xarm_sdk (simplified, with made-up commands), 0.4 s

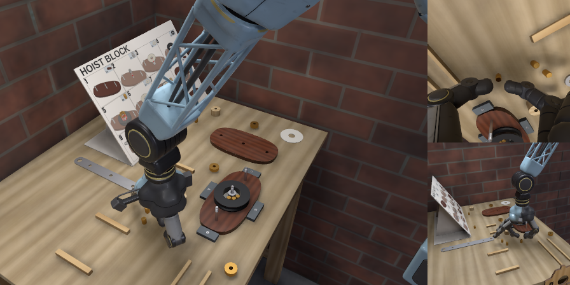R 593 376 32, 1 0 -100, 96 -27 1, 17, tips 0 -21 158, 30 125 156, 0 19 160, -30 124 157. Camera 160 644 688, 56 -54 -63, -68 -73 2
arm.set_servo_cartesian([592.5, 375.6, 32.4, 179.5, -0.3, 74.5])
arm.set_gripper_position(97)
arm.move_thumb(0.0, -21.5, 157.9)
arm.move_index(30.3, 125.2, 156.3)
arm.move_middle(0.0, 19.2, 160.1)
arm.move_ring(-30.3, 124.4, 156.9)

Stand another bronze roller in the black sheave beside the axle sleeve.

arm.set_servo_cartesian([591.7, 375.4, 16.2, 179.5, -0.4, 74.5])
arm.set_gripper_position(98)
arm.move_thumb(0.0, -21.6, 157.8)
arm.move_index(30.3, 125.3, 156.2)
arm.move_middle(0.0, 19.3, 160.0)
arm.move_ring(-30.3, 124.5, 156.8)
